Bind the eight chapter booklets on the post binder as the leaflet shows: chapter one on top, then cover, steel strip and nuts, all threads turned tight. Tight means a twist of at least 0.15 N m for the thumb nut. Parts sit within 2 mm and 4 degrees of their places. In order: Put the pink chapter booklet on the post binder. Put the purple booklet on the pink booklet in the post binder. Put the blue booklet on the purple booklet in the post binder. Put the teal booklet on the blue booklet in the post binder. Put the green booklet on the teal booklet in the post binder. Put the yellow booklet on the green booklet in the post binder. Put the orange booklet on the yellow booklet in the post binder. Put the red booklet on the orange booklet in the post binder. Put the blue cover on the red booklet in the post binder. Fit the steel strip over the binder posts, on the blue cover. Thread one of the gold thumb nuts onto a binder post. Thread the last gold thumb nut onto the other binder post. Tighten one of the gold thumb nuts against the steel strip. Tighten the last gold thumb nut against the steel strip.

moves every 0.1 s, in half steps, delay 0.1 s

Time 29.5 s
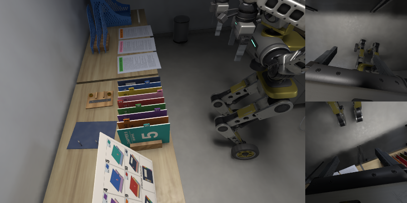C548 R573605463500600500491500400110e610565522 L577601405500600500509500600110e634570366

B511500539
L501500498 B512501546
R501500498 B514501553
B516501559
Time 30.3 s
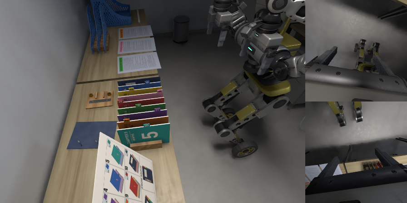C548 R566605435500600500523500403110e581565501 L588601382500600500477500597110e656570362

B521502580
L501500499 B522502582
B523502583
B522502583
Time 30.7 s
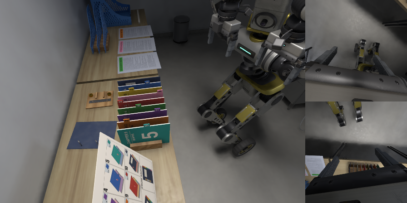C548 R566605413500600500546500411110e565565481 L601601367500600500454500589110e672570364

B522502583
B522501583
B522501581
B521501578
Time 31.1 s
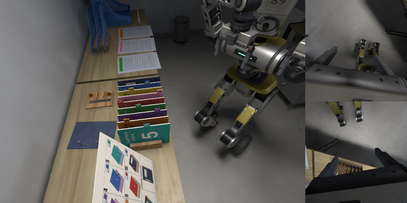C548 R572605392500600500567500425110e555565457 L618601355500600500433500575110e687570370

B520502575
B519502571
B517501567
B516501562
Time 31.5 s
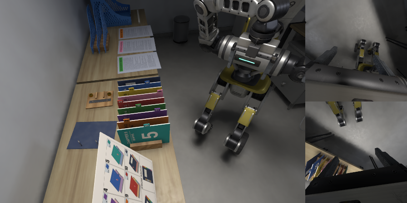C548 R582605374500600500581500442110e551565435 L635602349500600500419500558110e698570379

R500500502 B515501556
B513501549
L498500500 B511500542
B509500535
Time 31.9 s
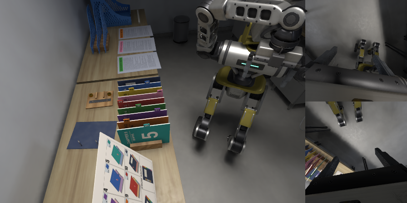C548 R592605363500600500590500456110e551565419 L648602347500600500410500544110e705570386

L498500500 B508500528
B506500520
R498500500 B503500512
L498500500
